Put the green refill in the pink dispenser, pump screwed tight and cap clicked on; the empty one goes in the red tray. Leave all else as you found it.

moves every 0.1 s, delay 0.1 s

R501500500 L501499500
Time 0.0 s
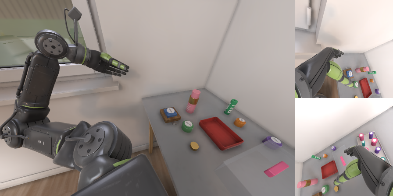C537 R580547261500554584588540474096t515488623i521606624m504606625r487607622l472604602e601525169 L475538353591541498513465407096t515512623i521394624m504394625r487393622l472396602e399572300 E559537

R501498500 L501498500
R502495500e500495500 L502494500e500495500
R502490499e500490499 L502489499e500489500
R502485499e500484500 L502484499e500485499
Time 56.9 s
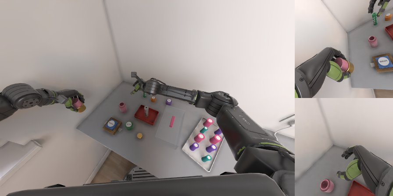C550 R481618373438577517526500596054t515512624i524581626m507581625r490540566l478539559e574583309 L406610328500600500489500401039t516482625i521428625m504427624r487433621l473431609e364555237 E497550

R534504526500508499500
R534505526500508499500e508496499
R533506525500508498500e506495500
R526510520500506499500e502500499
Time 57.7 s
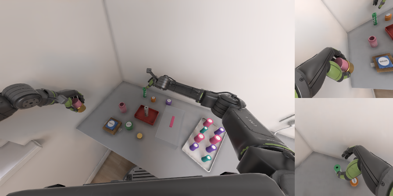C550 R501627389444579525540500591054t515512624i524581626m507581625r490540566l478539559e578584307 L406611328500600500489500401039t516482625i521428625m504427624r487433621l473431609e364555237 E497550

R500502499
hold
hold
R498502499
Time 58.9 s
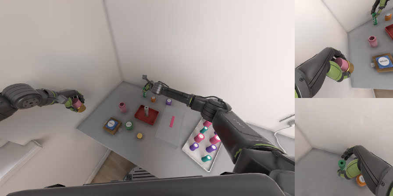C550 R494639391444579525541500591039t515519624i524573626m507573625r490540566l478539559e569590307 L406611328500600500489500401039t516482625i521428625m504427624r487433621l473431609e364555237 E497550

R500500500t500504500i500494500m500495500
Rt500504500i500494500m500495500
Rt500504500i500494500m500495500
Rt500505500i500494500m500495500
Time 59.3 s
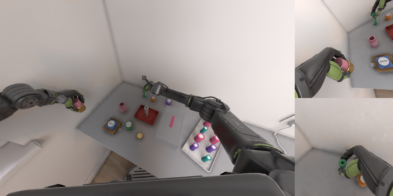C550 R494639391444579525541500591026t515524625i524565626m507567625r490540566l478539559e568590307 L406611328500600500489500401039t516482625i521428625m504428624r487433621l473431609e364555237 E497550

Rt500505500i500494500m500495500
Rt500501500i500494500m500498500
Rt500505499i500497499
R501498499t501512497i499495498m499496498r500500498l501500498
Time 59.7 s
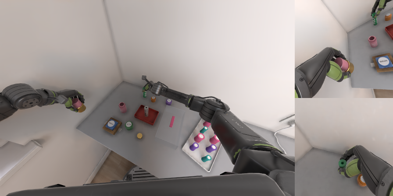C550 R493639391444579525541500591023t515525625i524562626m507565626r490540566l478539559e568590307 L406611328500600500489500401039t516482625i521428625m504428624r487433621l473431609e364555237 E497550

R501492499t502519495i499493497m499493497r500500497e501494504
R501482499t502519495i498492497m499492497l501501497e504489505
R501468499t502519495i498491497m500491497r500500497e505485506
R501456499r499500497l501500498e506481507
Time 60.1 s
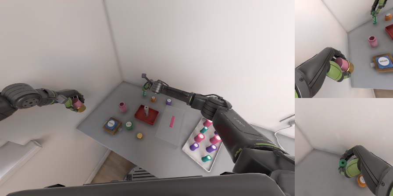C550 R493632391443578525541500591021t515527624i523562626m506565625r491540563l479540556e570586308 L406610328500600500489500401039t516482625i521428625m504428624r487433621l473431609e364555237 E497550

R499450496i499490497l500500498e506478508
R495450492500498500500r500500497l500500498e505479507
R486458483500495500500e502484505
R476470473500493501500r500501497l500501498e498490504
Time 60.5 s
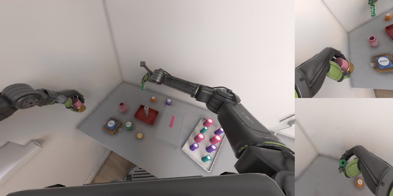C550 R490612388443578524538500592021t515527624i524561626m506564625r490540560l479540554e573578311 L406611328500600500489500401039t516482625i521428625m504428624r487433621l473431609e364555237 E497550

R469483466501492502500e496497502
R467493463501491502500
R466498463500490502500i498491497r500501498l500501498
R466500463500490502500
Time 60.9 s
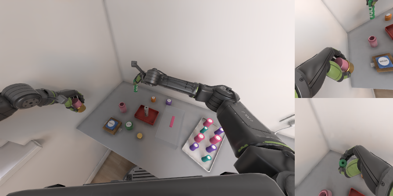C550 R475608373438577516526500597021t515527624i524561626m506564625r490541557l478541552e570578312 L406611328500600500489500401039t516482625i521428625m504428624r487433621l473431609e364555237 E497550

R466500462500490503500e487506501
R468500463501490503500r499501499e486505501
R473503470501491502500
R480509477500494501500
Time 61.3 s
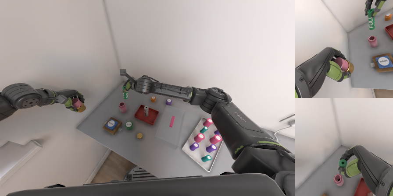C550 R461609358434575508512500599021t515527624i524561626m506564625r490542556l478542551e565581312 L406610328500600500489500401039t516482625i521428625m504428624r487433621l473431609e364555237 E497550

R489513487500496501500
R497513494
R501508498
Lt502462488
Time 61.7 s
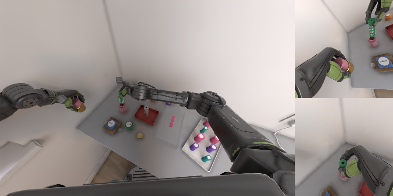C550 R458614354433574506508500600021t515527624i524561626m506564625r489542556l478542551e563585310 L406611328500600500489500401039t516482625i521428625m504428624r487433621l473431609e364555237 E497550

hold
R501498499
R501499499
R500502500500500501500
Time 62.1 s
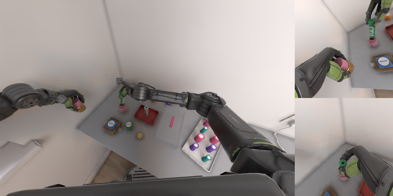C550 R458614354433574506508500600021t515527624i524561626m506564625r489542556l478542551e563585310 L406611328500600500488500401039t516482625i521428625m504427624r487433621l473431609e364555237 E497550

R500506501500500502500
R499508501500500503500
R499509501
R500508500e498503499
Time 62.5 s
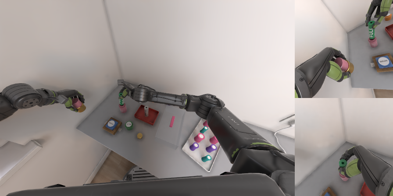C550 R457618355431572505508500600021t515527624i524561626m506564625r489542556l478542551e563588309 L406611328500600500489500401039t516482625i521428625m504427624r487433621l473431609e364555237 E497550

R501508499e498501500
R500506499500500498500
R499504499500500497500
hold
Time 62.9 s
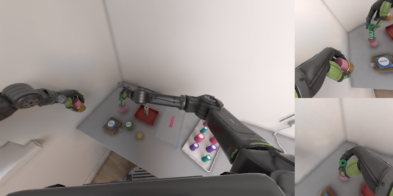C550 R456621355433574505508500600021t515527624i524561626m506564625r489542556l478542551e562588309 L406610328500600500489500401039t516482625i521428625m504427624r487433621l473431609e364555237 E497550

R501500499
hold
hold
R499501499500500497500
R497504500500500495500
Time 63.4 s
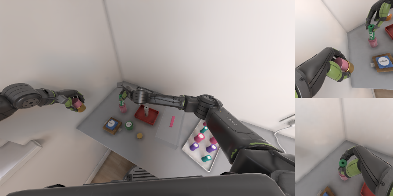C550 R456622355435576505508500600021t515527624i524561626m506564625r489542556l478542551e560587309 L406610328500600500489500401039t516482625i521428625m504427624r487433621l473431609e364555237 E497550

R495507500499500493500
R495511500499500492500
R496516499500500495500
R499521499500500498500
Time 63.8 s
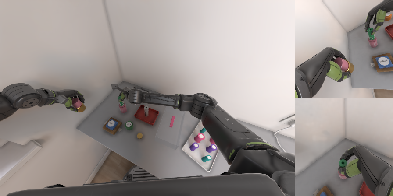C550 R454627355442581505508500600021t515527624i524561626m506564625r489542556l478542551e555587310 L406611328500600500489500401039t516482625i521428625m504427624r487433621l473431609e364555237 E497550

R501522499500500499500e495508496
R501519499e496506497
R501513499
R501508499t502514496i499493498m500493497
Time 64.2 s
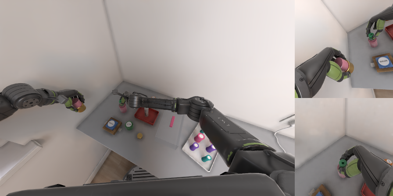C550 R454636355443582505508500600021t515527625i524561626m507564625r489542556l478542551e554590308 L406610328500600500488500401039t516482625i521428625m504427624r487433621l473431609e364555237 E497550

R501505499t500505499i500498499m500498499
Rt500499500i500501500m500502501
Rt499498500i500504500m499504501
Rt499496499i500506500m499507501
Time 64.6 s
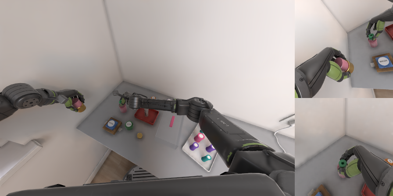C550 R454636356442582505508499600025t515523625i524563625m507564624r489542556l478542551e554591309 L406610329500600500489500401039t516482625i521428625m504427624r487433621l473431609e364555238 E497550

Rt499485499i500519500m499520501r500500503l500498504
Rt500482499i500520500m499526501r500499504l500499503
Rt500489500m499527502r500498507l501498506
Ri500506500m498520501r500500504l501500503
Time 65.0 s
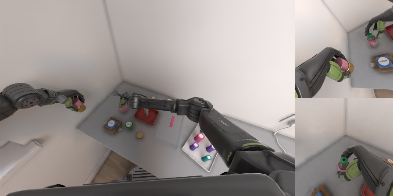C550 R454638356443582505508500600064t515508624i524583625m506590625r490541561l478540556e554591308 L406611328500600500489500401039t516482625i521428625m504427624r487433621l473431609e364555237 E497550

Rm500501501r500500504l500500503
Rt500501500m501492500l500500502
Rt500501500r500500502
Rm500494500r500500502
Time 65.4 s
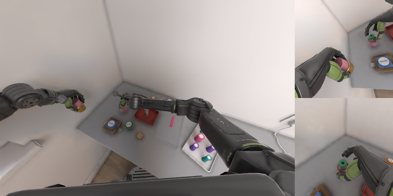C550 R454637355443582505508500600061t515509624i524584626m506586625r490541564l478540558e554591308 L406610328500600500489500401039t516482625i521428625m504427624r487433621l473431609e364555237 E497550

R501498499m500498500l501500501
Rr500499501
hold
Rr500499501l500499501
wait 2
R501499499501503501500
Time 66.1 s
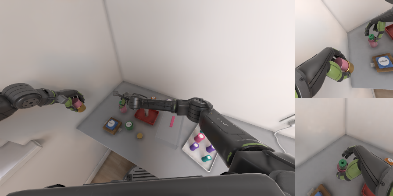C550 R454637355443582505509500600059t515510624i524584626m506584625r490540566l478539560e554591308 L406610328500600500489500401039t516482625i521428625m504427624r487433621l473431609e364555237 E497550

R501499498501507502500
R501499497501511504500
R501498497502514505500 L503499500500499500500
R502499497502516505500 L508499502500496500500
